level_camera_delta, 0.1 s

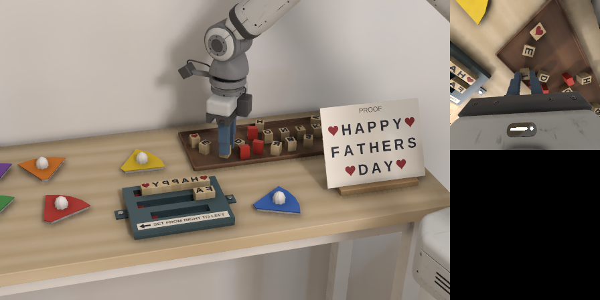R 12 706 1246, 0 100 1, 34 -1 94, 19. Base. Camera 743, 1 50 87, 100 -1 0

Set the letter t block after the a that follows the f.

R500473498500502500481 B500500500
